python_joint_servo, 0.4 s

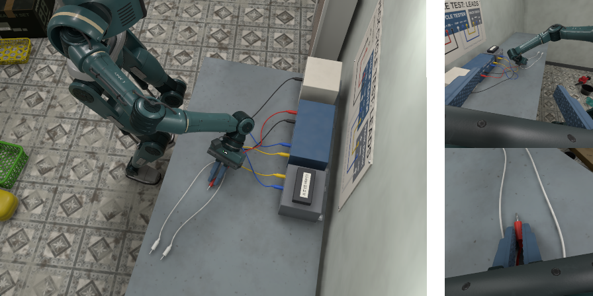R joints 79 36 -108 65 -117 104 145, 492 -427 835, -27 -70 -65, -93 37 0, 12. L joints 29 40 20 122 -66 89 -34, 371 218 1183, 26 -94 -22, -96 -22 -20, 110. Torso joints 384. Base. Camera 659 -950 2043, -12 47 -88, 97 23 -1
right.servo_j([1.378, 0.630, -1.890, 1.130, -2.043, 1.810, 2.523])
right.gripper.move(0.012)
left.servo_j([0.498, 0.690, 0.356, 2.123, -1.147, 1.559, -0.585])
left.gripper.move(0.110)
torso.move(0.384)
base.move(0.000, 0.000, 0.000)

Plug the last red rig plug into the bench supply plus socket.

right.servo_j([1.389, 0.635, -1.887, 1.145, -2.040, 1.821, 2.525])
right.gripper.move(0.000)
